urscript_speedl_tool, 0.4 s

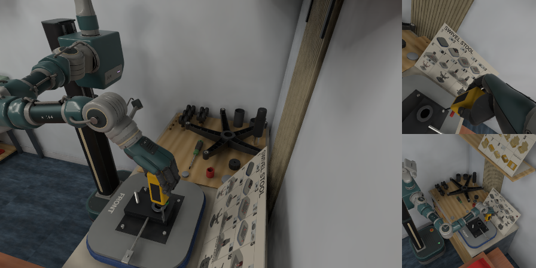R -96 430 401, -1 100 -3, 97 0 -23, 35, tips 21 22 124, 21 73 126, 4 72 126, -13 70 121, -28 87 110. Base. Camera 1429, 1 57 82, 100 -2 0

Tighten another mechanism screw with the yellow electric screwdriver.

speedl(in_tool([-0.011, 0.000, 0.074, -0.01, 0.01, 0.05]), a=5)
rq_move(201)
set_thumb([0.000, 0.000, 0.000])
set_index([0.000, 0.000, 0.000])
set_middle([0.000, 0.000, 0.000])
set_ring([0.000, 0.000, 0.000])
set_little([0.000, 0.000, 0.000])
set_base([0.000, 0.000, 0.000])
